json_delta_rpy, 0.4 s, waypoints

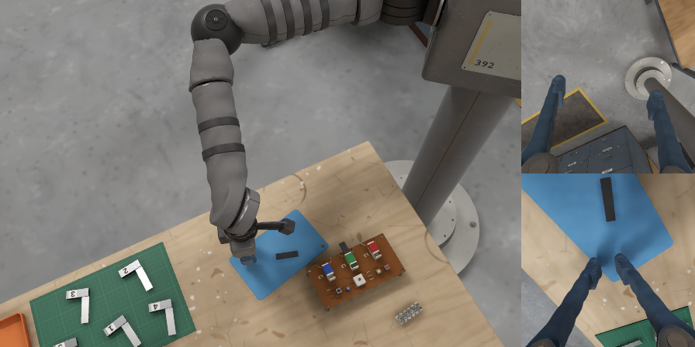R 533 -431 880, 1 0 -100, 90 43 1, 22. L 351 531 1147, 0 0 -100, 0 -100 0, 124. Camera 816 -235 1925, -41 -19 -89, -30 95 -7

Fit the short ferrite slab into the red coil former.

{"right": {"position": {"x": -16.5, "y": 70.4, "z": 0.6}, "rotation": {"roll": 0.1, "pitch": 0.4, "yaw": -0.9}}, "left": {"position": {"x": 0.0, "y": -0.1, "z": -0.1}}}
